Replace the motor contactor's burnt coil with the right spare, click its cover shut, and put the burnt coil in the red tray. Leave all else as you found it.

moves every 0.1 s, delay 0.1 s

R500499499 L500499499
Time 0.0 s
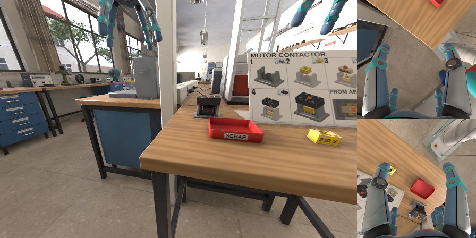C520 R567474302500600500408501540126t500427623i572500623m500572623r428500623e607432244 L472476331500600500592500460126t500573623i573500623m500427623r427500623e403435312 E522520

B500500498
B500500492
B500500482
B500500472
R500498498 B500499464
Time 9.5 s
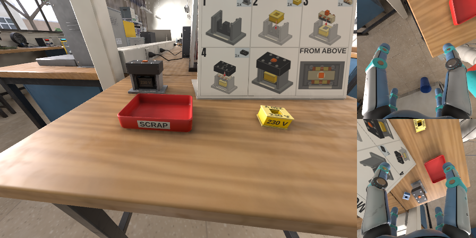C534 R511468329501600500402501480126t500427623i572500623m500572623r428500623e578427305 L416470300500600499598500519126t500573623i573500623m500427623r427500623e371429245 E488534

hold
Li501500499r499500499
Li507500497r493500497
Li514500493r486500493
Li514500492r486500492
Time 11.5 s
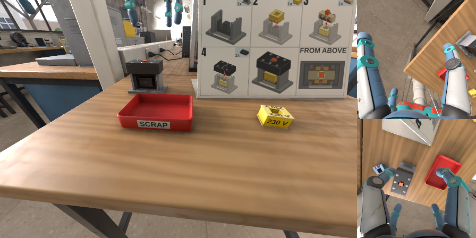C534 R483491339500600499462499408086t500448624i548500625m500548625r452500625e549443310 L427487309500600501502499600126t500573623i596500609m500427623r404500609e378430255 E488534

R480520521501473500500t500491499 L513520511501451500500e513499514
R487514516501480500500 L514519511501451500500e514498514
R494506509501489501500 L514519510501451500500e515500515
L513519511501451500500
L513518511501453500500
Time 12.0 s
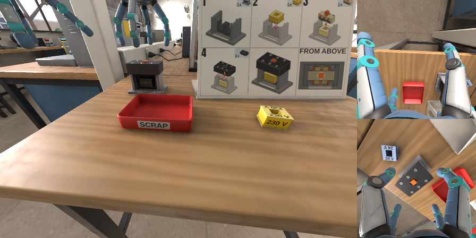C535 R477498346500600500492500400107t500439623i560500623m500560623r440500623e538450308 L434499315499600501421499562126t500573623i596500609m500427623r404500609e386430263 E488534

L512517510501456500500
L510514507500464500500
R500498499 L507510505500474500500
L504504502500486500500
L501500500
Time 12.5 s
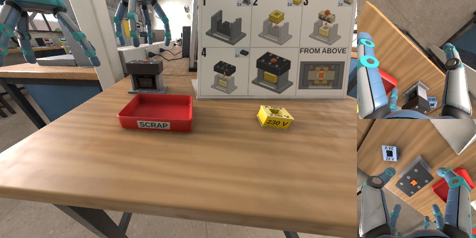C535 R477498346500600500492500400108t500439623i560500623m500560623r440500623e538449308 L439506319498600500400498508126t500573623i596500609m500427623r404500609e392432269 E488534

hold
hold
hold
hold
R500497498 L500497498
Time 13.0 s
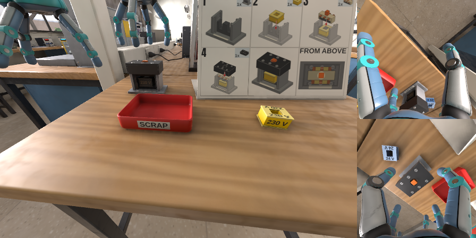C535 R477498346500600500492500400108t500439623i560500623m500560623r440500623e538449308 L439506319498600500400498508126t500573623i596500609m500427623r404500609e392432269 E488534

hold
hold
hold
R498508502500501499500
R496518504500503499500
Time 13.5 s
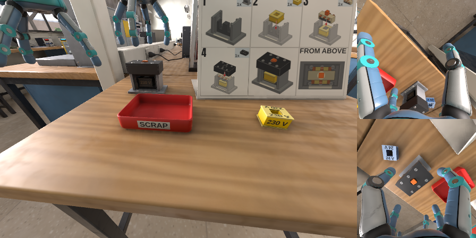C534 R477499347500600500491500400108t500439623i560500623m500560623r440500623e537450308 L439506319498600500400498508126t500573623i596500609m500427623r404500609e392432269 E488534

R496528502
R499532500t500507500i495500500m500495500r505500500
R500527499t500508500i494500500m500494500r506500500
R500519499i494500500m500494500r506500500
R500509499t500502500i494500500m500494500r506500500
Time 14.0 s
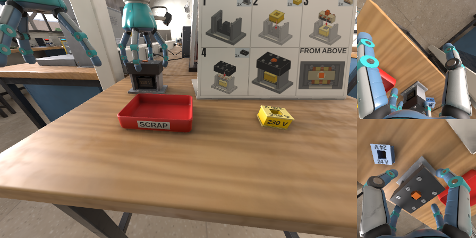C535 R476514347501600500489500401096t500446623i555500623m500555623r445500623e536459308 L439506319498600500400498508126t500573623i596500609m500427623r404500609e392432269 E488534

Ri494500500m500494500r506500500
Ri494500500m500494500r506500500
Rt500502500i499500500m500494500r501500500
Rt500503500m500494501
Rt500504500m500495501
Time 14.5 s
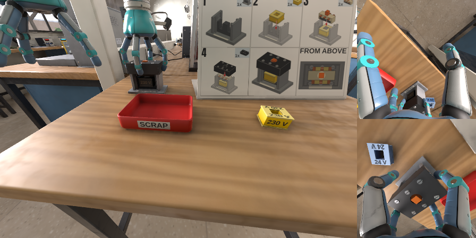C535 R476515347501600500489500401086t500448623i553500623m500547623r446500623e536459308 L439506319498600500400498508126t500573623i596500609m500427623r404500609e392432269 E488534

Rt500504500m500495500
Rt500503500m500495500
Rt500503500m500495500
Rm500495500
Rt500502500m500495500
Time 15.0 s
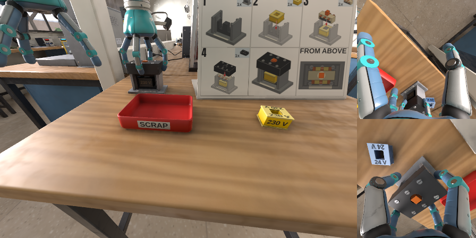C535 R476515347501600500489500401074t500453623i553500623m500540623r446500623e536459308 L439506319498600500400498508126t500573623i596500609m500427623r404500609e392432269 E488534

Rt500503500m500495500
Rt500504500m500495500
Rt500504500m500495500
Rt500505500m500494500
Rt500505500m500499500
